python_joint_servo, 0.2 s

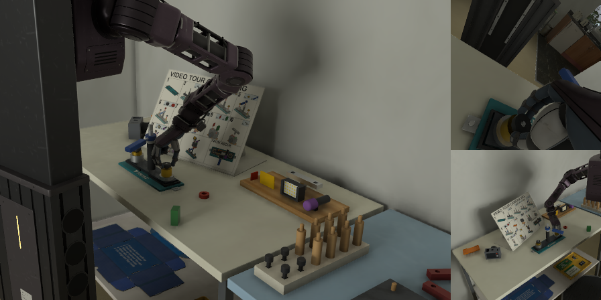R joints 65 21 -114 83 111 -54 -99, 334 -10 67, 1 -1 -100, -84 55 -1, 22, tips 13 21 104, 20 56 105, 5 57 105, -8 34 55, -18 33 50. Torso joints 765. Base. Camera -731 -972 636, 77 54 -34, 58 -81 3
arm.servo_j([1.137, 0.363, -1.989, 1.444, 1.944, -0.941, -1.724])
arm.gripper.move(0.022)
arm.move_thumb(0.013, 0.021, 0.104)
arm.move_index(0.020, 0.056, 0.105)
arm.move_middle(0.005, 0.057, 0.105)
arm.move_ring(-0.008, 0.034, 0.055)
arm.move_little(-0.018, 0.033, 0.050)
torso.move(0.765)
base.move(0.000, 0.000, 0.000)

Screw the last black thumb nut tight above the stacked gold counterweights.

arm.servo_j([1.159, 0.484, -2.052, 1.615, 1.851, -0.590, -1.268])
arm.gripper.move(0.007)
arm.move_thumb(0.014, 0.032, 0.102)
arm.move_index(0.019, 0.050, 0.104)
arm.move_middle(0.005, 0.052, 0.103)
arm.move_ring(-0.008, 0.034, 0.052)
arm.move_little(-0.018, 0.033, 0.048)
torso.move(0.763)
